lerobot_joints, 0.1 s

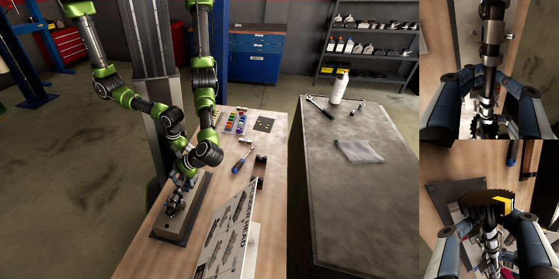R joints -47 -2 88 -2 -89 -13, 371 109 919, 30 51 -81, 40 71 59, 12, tips 0 -16 145, 12 13 146, -12 13 146. L joints -9 19 58 49 -98 66, 500 40 921, -11 -20 -97, -49 -84 23, 13, tips 0 16 144, 12 -14 147, -12 -14 146. Torso joints 838. Base. Camera 1079 40 1599, -77 16 -62, 22 97 -2
{"right_j1.pos": -46.8, "right_j2.pos": -1.9, "right_j3.pos": 87.7, "right_j4.pos": -1.6, "right_j5.pos": -89.5, "right_j6.pos": -13.4, "right_grip.pos": 10, "right_thumb_x.pos": 0.0, "right_thumb_y.pos": -16.2, "right_thumb_z.pos": 144.5, "right_index_x.pos": 11.5, "right_index_y.pos": 13.1, "right_index_z.pos": 146.4, "right_middle_x.pos": -11.5, "right_middle_y.pos": 13.4, "right_middle_z.pos": 146.3, "left_j1.pos": -9.0, "left_j2.pos": 19.1, "left_j3.pos": 57.7, "left_j4.pos": 49.4, "left_j5.pos": -98.0, "left_j6.pos": 66.5, "left_grip.pos": 10, "left_thumb_x.pos": 0.0, "left_thumb_y.pos": 16.4, "left_thumb_z.pos": 144.4, "left_index_x.pos": 11.5, "left_index_y.pos": -13.9, "left_index_z.pos": 146.8, "left_middle_x.pos": -11.5, "left_middle_y.pos": -13.6, "left_middle_z.pos": 146.3, "t1.pos": 838.4, "forward.pos": 0.0, "left.pos": 0.0, "turn_left.pos": 0.0}

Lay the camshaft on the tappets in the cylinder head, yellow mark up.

{"right_j1.pos": -46.9, "right_j2.pos": -1.8, "right_j3.pos": 85.6, "right_j4.pos": -1.6, "right_j5.pos": -87.1, "right_j6.pos": -13.1, "right_grip.pos": 0, "right_thumb_x.pos": 0.0, "right_thumb_y.pos": 8.0, "right_thumb_z.pos": 133.3, "right_index_x.pos": 11.5, "right_index_y.pos": -5.8, "right_index_z.pos": 137.6, "right_middle_x.pos": -11.5, "right_middle_y.pos": -5.7, "right_middle_z.pos": 137.5, "left_j1.pos": -9.1, "left_j2.pos": 19.8, "left_j3.pos": 54.9, "left_j4.pos": 48.8, "left_j5.pos": -96.6, "left_j6.pos": 64.8, "left_grip.pos": 0, "left_thumb_x.pos": 0.0, "left_thumb_y.pos": -5.8, "left_thumb_z.pos": 134.3, "left_index_x.pos": 11.5, "left_index_y.pos": 7.4, "left_index_z.pos": 136.8, "left_middle_x.pos": -11.5, "left_middle_y.pos": 7.1, "left_middle_z.pos": 135.6, "t1.pos": 838.8, "forward.pos": 0.0, "left.pos": 0.0, "turn_left.pos": 0.0}
